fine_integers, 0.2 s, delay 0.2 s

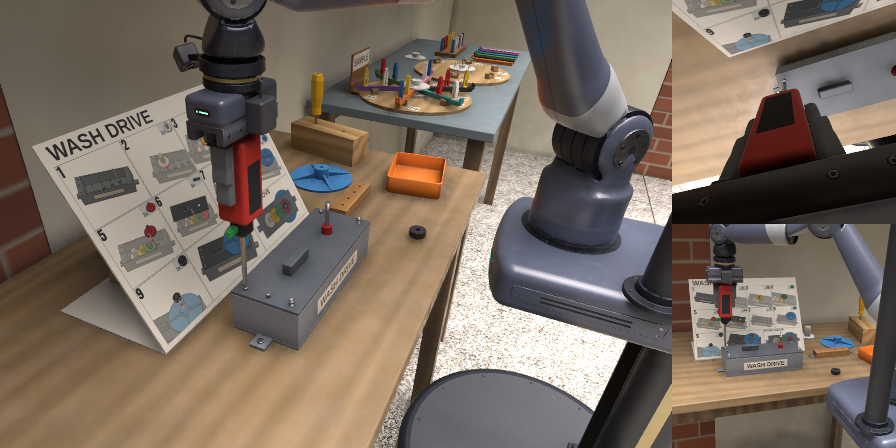R 467 411 224, 1 0 -100, 0 -100 0, 42. Base. Camera 154 855 493, 33 -79 -51, -91 -41 4
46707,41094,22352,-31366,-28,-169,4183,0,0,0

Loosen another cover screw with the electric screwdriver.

46702,41072,21427,-31401,-40,-141,3207,6,-4,0
